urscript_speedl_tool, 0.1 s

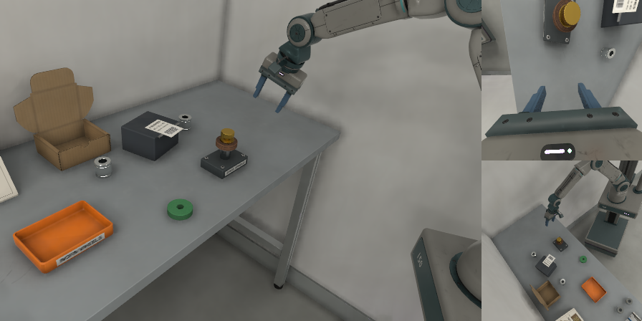R 125 406 939, -23 94 26, -86 -32 40, 64. Camera 575, 7 54 84, 99 -12 0

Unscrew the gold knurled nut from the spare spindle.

speedl(in_tool([0.086, 0.021, 0.024, 0.20, 0.07, 1.24]), a=5)
rq_move(107)
